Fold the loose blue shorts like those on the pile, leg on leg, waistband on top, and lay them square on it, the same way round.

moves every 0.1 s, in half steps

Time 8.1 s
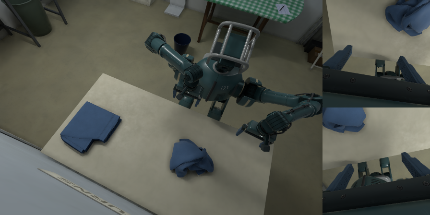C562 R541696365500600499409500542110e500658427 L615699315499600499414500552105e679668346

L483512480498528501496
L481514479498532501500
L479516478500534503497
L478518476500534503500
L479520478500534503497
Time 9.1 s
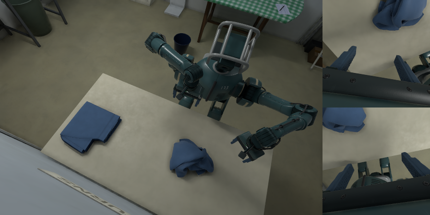C562 R541696365500600499409500542110e500658427 L604710302494600499462499593088e671674335

L479526481500534503497
L479526481498534501500
L479526483497534502497
L479528483498534504500
L479530483500534503496e484514487
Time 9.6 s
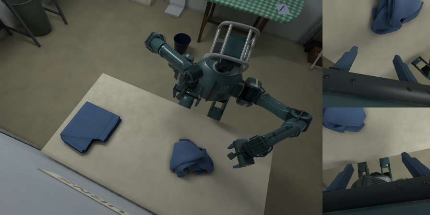C562 R541696365500600499409500542110e500658427 L598717297492600500495500600082e667679330

L479530483500534503500e482512488
L480530485500534503500e484516487
L480532485501534502500e480518485
L480534485501534502495e480520485
L478536486502534503500e480522485
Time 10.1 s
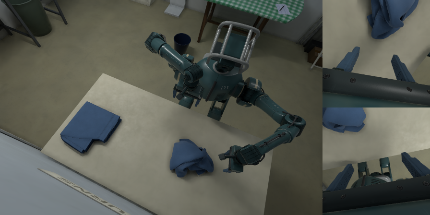C562 R541696365500600499409500542110e500658427 L592726293491600504528499596073e661684327

L478538486502534503497e478522486
L478538486502534503500
L479540488502532503497
L478542489500532503500
L478546489500534503497
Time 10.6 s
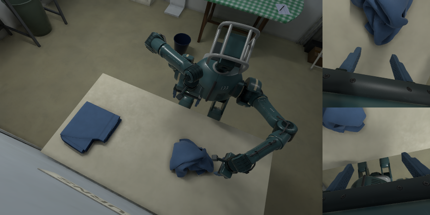C562 R541696365500600499409500542110e500658427 L586736289490599509555498584067e655691322

L478546489502534503500
L479548491502534503497
L480548489501534502500e473524492
L479550491501534502500e469522495
L479548491501532502500
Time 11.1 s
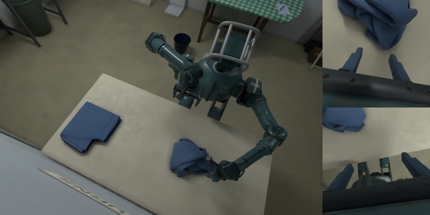C562 R541696365500600499409500542110e500658427 L580750286492599514581498558061e646698319

L481544491500528503496
L484540494500526503500
L487532495501520502500
L489524495501514502500
L493516497501510502500
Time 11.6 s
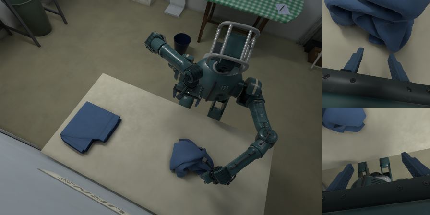C562 R541696365500600499409500542110e500658427 L575760284494598516592500539057e640705318

L497510500500506500500
hold
hold
hold
L496498501500496500500
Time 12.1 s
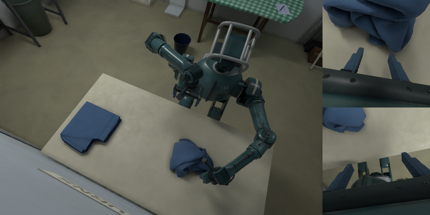C562 R541696365500600499409500542110e500658427 L575761284494598516593500537057e639706318

L491496501500490500500
L487496502500484500500
L484496501501480502500
L480494502501474502500
L478494503500470500500e491490504
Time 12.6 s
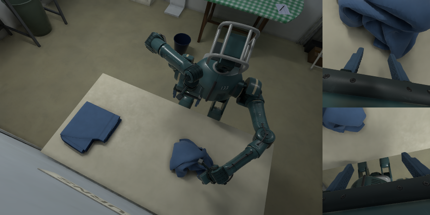C562 R541696365500600499409500542110e500658427 L570760284490598515584500554057e638706318

L475494503500468500500e489488505
L475496503500466500497
L475498503500466500500
L475498503500466500500
L474496501500468500500
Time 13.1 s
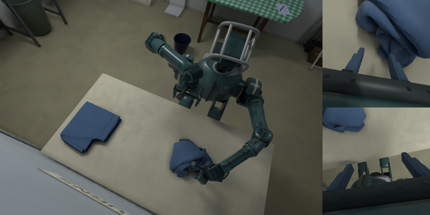C562 R541696365500600499409500542110e500658427 L564759285486598512564500577054e634704319

L477498502501468502500
L475500503500466503500
L475500503500466500500
L475500503500466500500e485490506
L477502502500468500500e487490506
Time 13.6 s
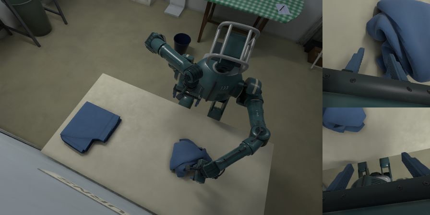C562 R541696365500600499409500542110e500658427 L557759285482598506533500594054e631703320

L478502501500468500500e489496505
L477504502500466503497e487496502
L477506502500466503500e488496504
L477506502500468500500e483496507
L478508501500468500500
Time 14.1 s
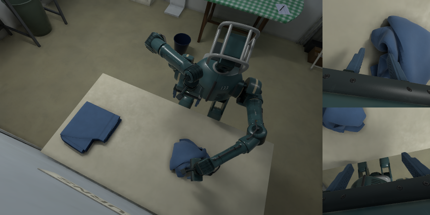C562 R541696365500600499409500542110e500658427 L550760286480598500502500600051e627702322

L481508501500468500500
L482508503500474500500
L484506501498478501500
L488506501498482501500
L493504500500488500500
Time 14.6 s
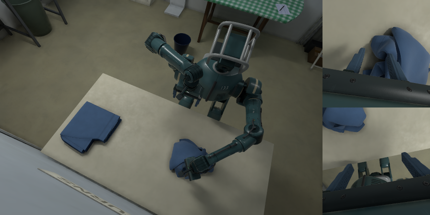C562 R541696365500600499409500542110e500658427 L546762286480598495480500598051e623702323

hold
hold
hold
L500500500
L500500500500500500497
L503500498
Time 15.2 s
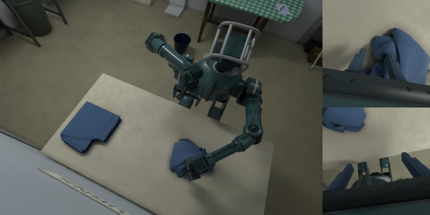C562 R541696365500600499409500542110e500658427 L546762286480598495478500598048e623702323

L507502495
L510504493
L509508491500500500496
L504512492
L501516494
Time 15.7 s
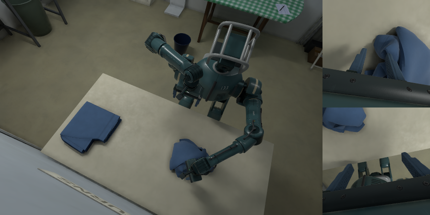C562 R541696365500600499409500542110e500658427 L548765284480598496478500598044e624703322

L499522496
L498526497
L493534497
L492538499e487516502
L492542499e488516504
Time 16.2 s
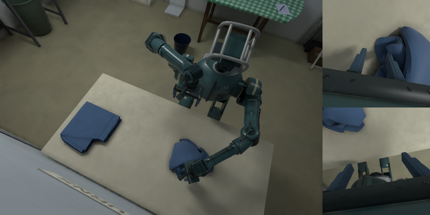C562 R541696365500600499409500542110e500658427 L546773283480598495478500598044e622707322

L490540500
L491534501
L492524503
L496512501
hold
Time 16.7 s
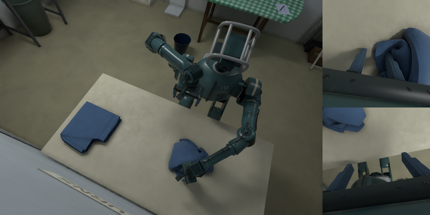C562 R541696365500600499409500542110e500658427 L545779283480598495478500598044e619712323

hold
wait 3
L500504500500500500492
hold
hold
hold
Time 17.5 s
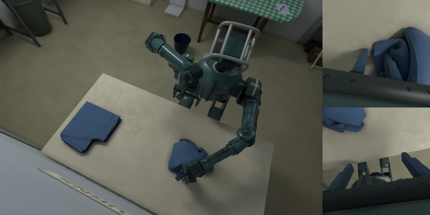C562 R541696365500600499409500542110e500658427 L544780283480598496478500598036e619712323

L502504499500500500491
hold
L502504499499500498497
L502504499499500498490
hold
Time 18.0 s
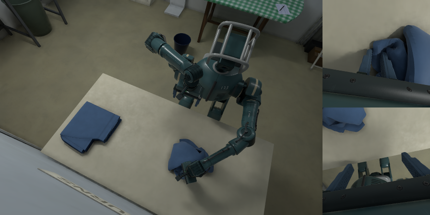C562 R541696365500600499409500542110e500658427 L544780284480598496479500598021e619712323

hold
hold
L502504499500500500491
hold
hold
hold
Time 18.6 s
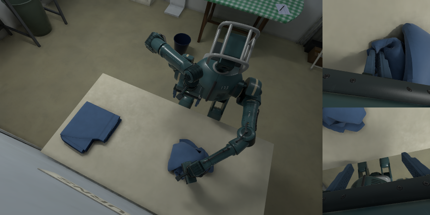C562 R541696365500600499409500542110e500658427 L544779284479598496479499598008e619712322

L502504499499500498495
hold
hold
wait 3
L503494498
L506482498
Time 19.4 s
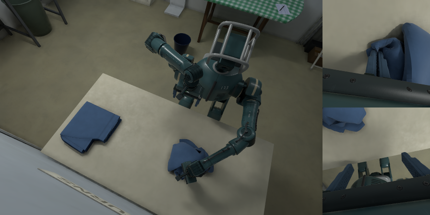C562 R541696365500600499409500542110e500658427 L545779283480598496479500598003e619711322

L509466499
L513452498
L516444499500498503500
L518444497e529462499
L522446497501498504500e533462499
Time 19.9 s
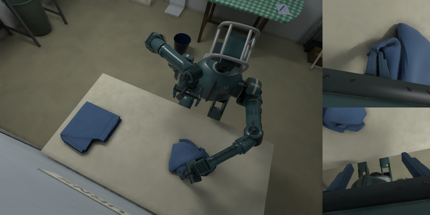C562 R541696365500600499409500542110e500658427 L548766283479598495478500597003e625704322

L528446498499496506500
L532448497499496508500
L535450498499496508500
L536454499499496506500
L536460499499498506500
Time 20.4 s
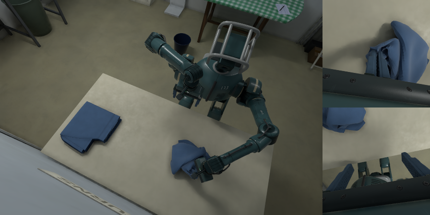C562 R541696365500600499409500542110e500658427 L557752283473596492474500597003e639695321

L529470499501498504500
L522480499500498503500
L510490500
hold
hold
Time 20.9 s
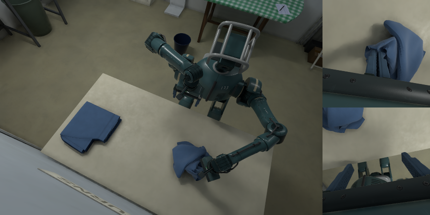C562 R541696365500600499409500542110e500658427 L562747283470595492473500596003e645693321

hold
hold
hold
hold
hold
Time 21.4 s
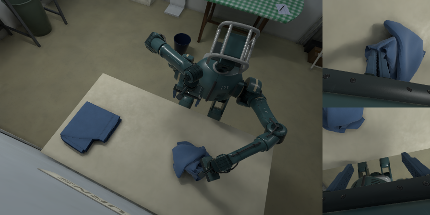C562 R541696365500600499409500542110e500658427 L562747283470595492473500596003e645693321

hold
hold
hold
L501490502500500503500e502490503
L501480502
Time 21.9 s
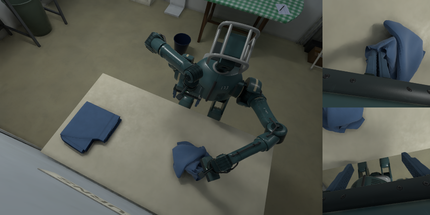C562 R541696365500600499409500542110e500658427 L562747283470595491473500596003e645692322

L501470504499498506500
L501462504497496507500
L499452506499496508500
L499446508497496510500
L501438509495496511500e521474512
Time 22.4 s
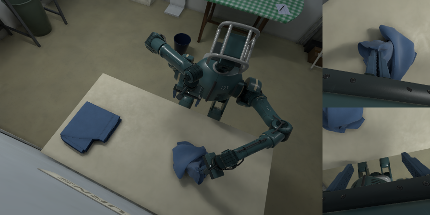C562 R541696365500600499409500542110e500658427 L562735284464592488470500596003e650688323

L501428509496496512500e522470514
L500422510496496515500e522472514
L501416512496494515500e523474516
L502414513496494515500e521474517
L501412512494494516500e520474518
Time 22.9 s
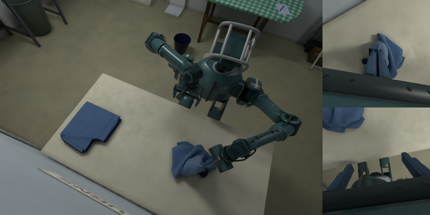C562 R541696365500600499409500542110e500658427 L563713288452586482466500594003e656681328

L501414512494496516500e517476517
L501414512496496515500e514476517
L501414512496494515500
L504414512494494516500
L504412512493494515500
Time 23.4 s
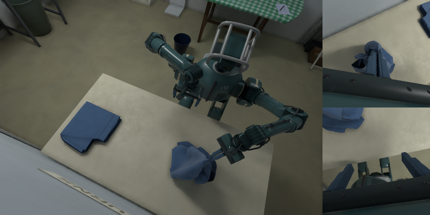C562 R541696365500600499409500542110e500658427 L563690291441577476461500592003e660674332

L504412509493492515500e506474523
L504412512493492515500e503472525
L504412512492492513500e502474523
L505412511492492513500e499474523
L505410511491492516500e497474524
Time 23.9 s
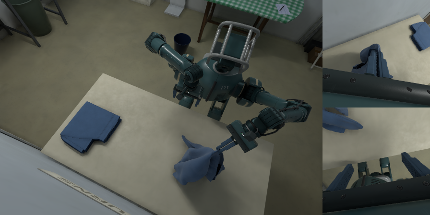C562 R541696365500600499409500542110e500658427 L564665294434567466455501589003e660667338

L505414511491492516500e496476525
L504412512493492515500e490476524
L505412514492492513500e487476524
L506412513490492514500e487476526
L505418511492492513500e486478525
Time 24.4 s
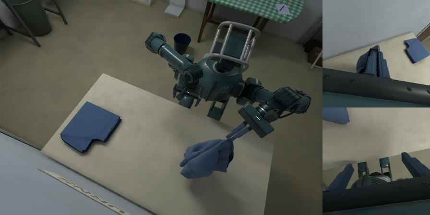C562 R541696365500600499409500542110e500658427 L566641298429555456448501586003e657660345

L505424511494492512500e483478524
L504432509494494512500e484482523
L504442509494494512500
L505450507494494509500
L503456505496496508500
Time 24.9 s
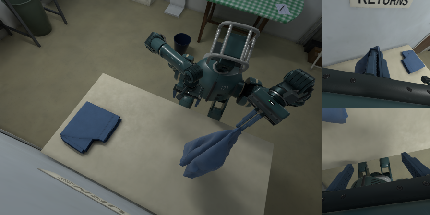C562 R541696365500600499409500542110e500658427 L567624301427545449443500582003e652655351

L501468504
L502476503498498504500
L501486502
hold
hold
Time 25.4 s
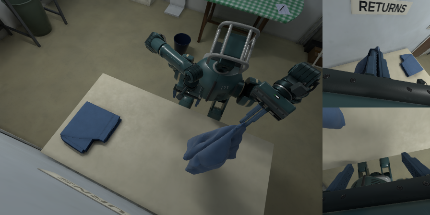C562 R541696365500600499409500542110e500658427 L568618301426543448442500582003e649654353

hold
hold
hold
hold
L501498502
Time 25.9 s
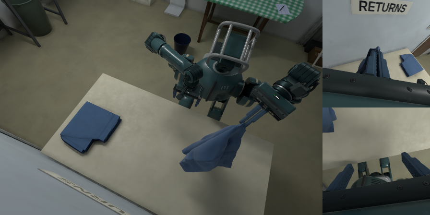C562 R541696365500600499409500542110e500658427 L568619301426543448442500582003e649654353

hold
hold
hold
hold
hold
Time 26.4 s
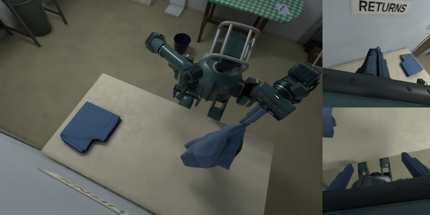C562 R541696365500600499409500542110e500658427 L568619301426543448442500582003e649654353

hold
hold
hold
hold
hold
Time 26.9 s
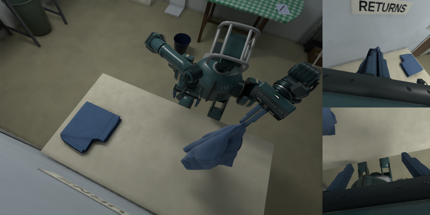C562 R541696365500600499409500542110e500658427 L568619301426543448442500582003e649654353

hold
hold
hold
hold
hold
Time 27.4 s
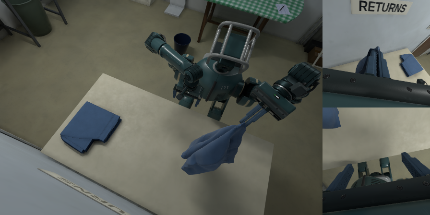C562 R541696365500600499409500542110e500658427 L568619301426543448442500582003e649654353

hold
hold
hold
hold
hold
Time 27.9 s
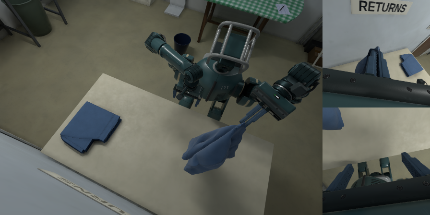C562 R541696365500600499409500542110e500658427 L568619301426543448442500582003e649654353

hold
hold
hold
hold
hold
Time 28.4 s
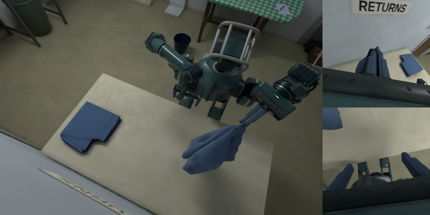C562 R541696365500600499409500542110e500658427 L568619301426543448442500582003e649654353

hold
hold
hold
hold
hold
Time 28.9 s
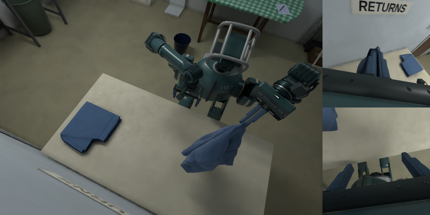C562 R541696365500600499409500542110e500658427 L568619301426543448442500582003e649654353

hold
hold
hold
hold
hold
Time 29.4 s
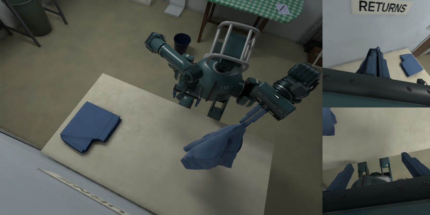C562 R541696365500600499409500542110e500658427 L568619301426543448442500582003e649654353

hold
hold
hold
hold
hold
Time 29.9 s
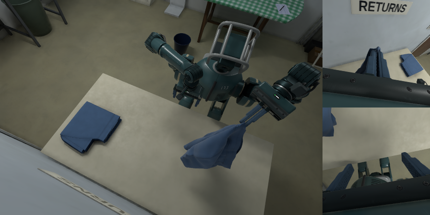C562 R541696365500600499409500542110e500658427 L568619301426543448442500582003e649654353

hold
hold
hold
hold
hold
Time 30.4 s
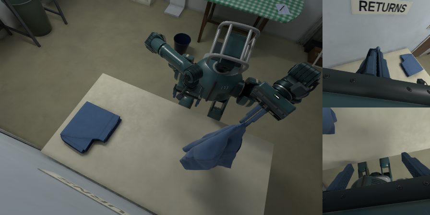C562 R541696365500600499409500542110e500658427 L568619301426543448442500582003e649654353

hold
hold
hold
hold
hold
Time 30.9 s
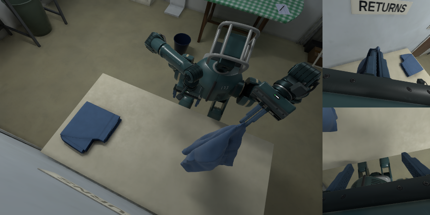C562 R541696365500600499409500542110e500658427 L568619301426543448442500582003e649654353

hold
hold
hold
hold
hold
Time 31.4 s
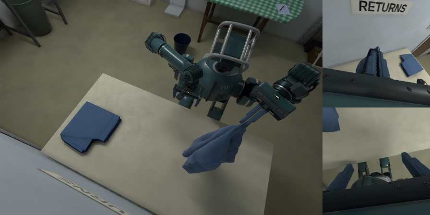C562 R541696365500600499409500542110e500658427 L568619301426543448442500582003e649654353

hold
hold
hold
hold
hold
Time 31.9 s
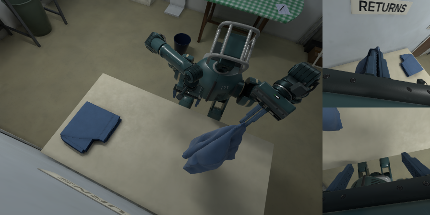C562 R541696365500600499409500542110e500658427 L568619301426543448442500582003e649654353

hold
hold
hold
hold
hold
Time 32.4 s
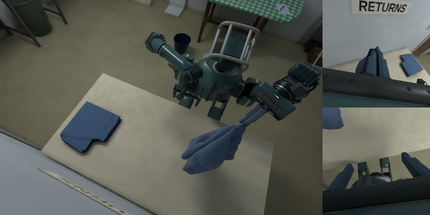C562 R541696365500600499409500542110e500658427 L568619301426543448442500582003e649654353

hold
hold
hold
hold
hold
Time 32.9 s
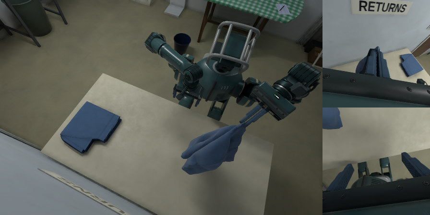C562 R541696365500600499409500542110e500658427 L568619301426543448442500582003e649654353

hold
hold
hold
hold
hold
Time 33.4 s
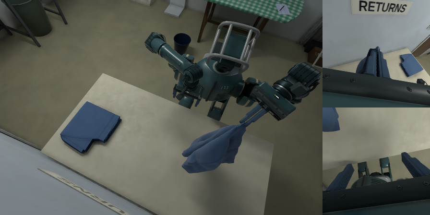C562 R541696365500600499409500542110e500658427 L568619301426543448442500582003e649654353

hold
hold
hold
hold
hold
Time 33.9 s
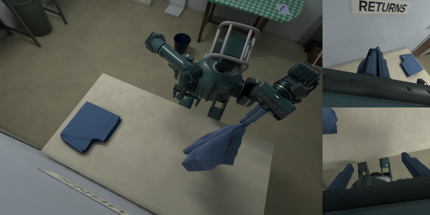C562 R541696365500600499409500542110e500658427 L568619301426543448442500582003e649654353

hold
hold
hold
hold
hold
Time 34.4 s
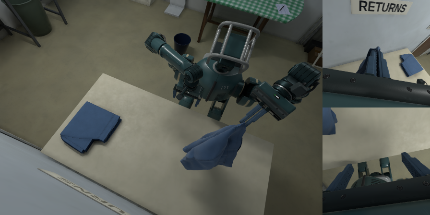C562 R541696365500600499409500542110e500658427 L568619301426543448442500582003e649654353

hold
hold
hold
hold
hold
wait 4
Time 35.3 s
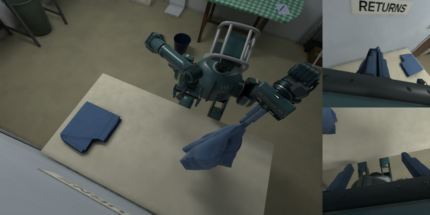C562 R541696365500600499409500542110e500658427 L568619301426543448442500582003e649654353

hold
hold
hold
hold
hold
